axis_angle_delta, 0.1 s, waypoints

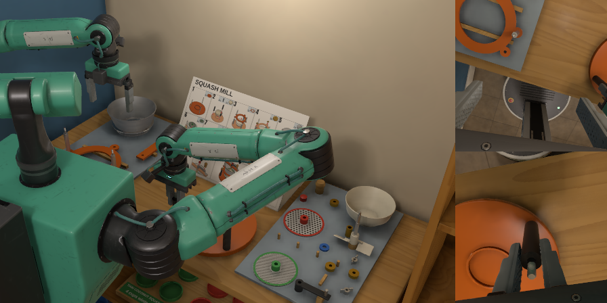R 423 -94 98, 0 -1 -100, 14 99 -1, 21. L 482 138 328, 0 0 -100, 0 -100 0, 110. Base. Camera -575 -683 1108, 74 33 -58, 42 -91 3

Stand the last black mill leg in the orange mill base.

right position: 0.0 0.0 0.0; rotation: 0.49 0.87 -0.02 0.6; gripper: 3.9
left position: 0.0 0.0 0.0; rotation: 0.15 -0.98 -0.08 0.1
base: 0.0 0.0 0.0
